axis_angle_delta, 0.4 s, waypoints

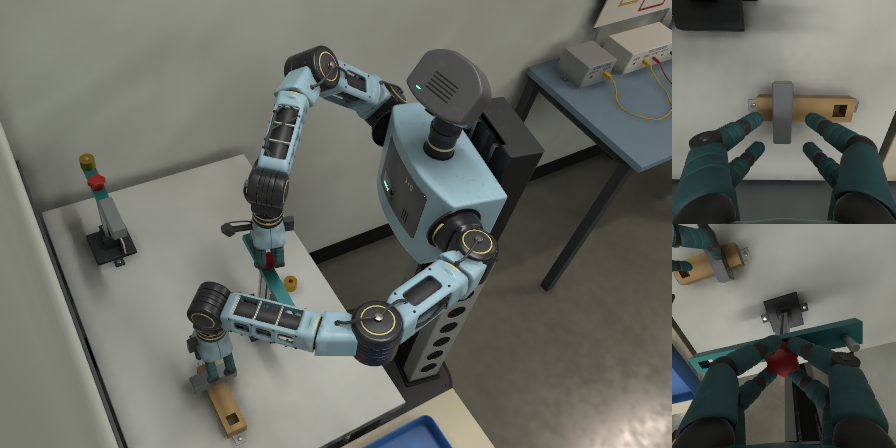R 445 64 1046, -3 0 -100, -8 -100 0, 5, tips 22 -10 128, 19 11 129, -19 12 129, -19 -16 130. L 593 204 911, 0 0 -100, -19 98 0, 43, tips 19 30 131, 19 -30 131, -19 -30 131, -19 30 131. Base. Camera 698 829 2125, -30 -58 -76, -94 33 12

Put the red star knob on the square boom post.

right position: 0.0 0.0 -0.1; rotation: -0.54 0.15 0.83 0.3; gripper: 0.6; thumb: -0.2 -0.8 0.1; index: 0.0 0.3 -0.2; middle: 0.0 0.3 -0.2; ring: 0.0 0.2 -0.3
left rotation: 1.00 0.02 0.01 0.1; gripper: 4.3; thumb: 0.0 0.0 0.0; index: 0.0 0.0 0.0; middle: 0.0 0.0 0.0; ring: 0.0 0.0 0.0
base: 0.0 0.0 0.0
